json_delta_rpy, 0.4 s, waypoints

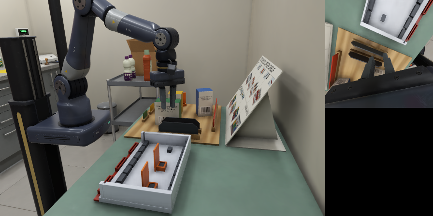R 522 -141 1002, 1 -1 -100, -80 -60 0, 24. Base. Camera 668 -911 1254, -20 93 -32, 98 20 -3

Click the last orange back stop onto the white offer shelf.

{"arm": {"position": {"x": -0.3, "y": 119.5, "z": -0.9}, "rotation": {"roll": 0.3, "pitch": 0.3, "yaw": 23.8}}}
